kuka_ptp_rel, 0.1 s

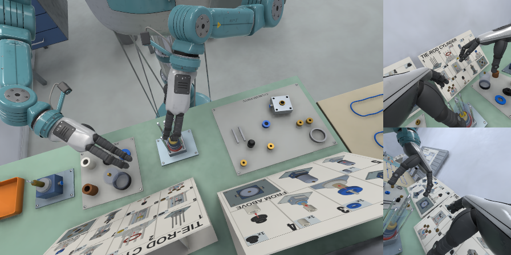R joints 43 18 -46 69 91 -46 -49, 524 -1 203, 4 47 -88, 44 78 44, 96, tips 15 -12 123, 21 106 124, 4 106 125. L joints 11 21 -29 123 7 -81 60, 425 116 212, 9 -37 -93, -97 -25 0, 89, tips 15 5 124, 24 -97 126, 6 -100 125. Torso joints 508. Base. Camera 658 256 669, -42 -15 -90, -14 99 -10

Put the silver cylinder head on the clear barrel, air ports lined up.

R: PTP_REL {A1 0.02, A2 -0.03, A3 0.03, A4 -0.10, A5 0.06, A6 -0.03, A7 -0.09}
L: PTP_REL {A1 -2.38, A2 2.60, A3 1.44, A4 1.16, A5 1.14, A6 1.19, A7 -0.58}
L: GRIP(82.2)
L: SET_thumb({thumb_x 0.5, thumb_y -1.9, thumb_z 0.5})
L: SET_index({index_x -0.1, index_y 1.9, index_z 0.2})
L: SET_middle({middle_x 0.0, middle_y 1.4, middle_z 0.0})
